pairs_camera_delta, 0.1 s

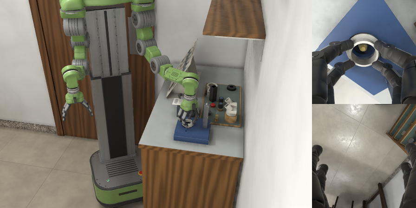R -429 59 1820, 1 84 54, 95 -17 24, 126, tips 18 -74 147, 18 74 147, -18 74 147, -18 -74 147. L 176 94 1827, 0 83 55, 84 -30 45, 30, tips 18 23 146, 18 -23 146, -18 -23 146, -18 22 146. Base. Camera 1155, -1 -84 -54

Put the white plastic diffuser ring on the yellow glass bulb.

R: position x=+0 y=+0 z=+0 | L: position x=-1 y=+2 z=+0 grip=-15 thumb thumb_x=-1 thumb_y=-15 thumb_z=-5 index index_x=+0 index_y=+21 index_z=-8 middle middle_x=+0 middle_y=+22 middle_z=-8 ring ring_x=+0 ring_y=-22 ring_z=-9 | base forward=+0 left=+0 turn_left=+0.0
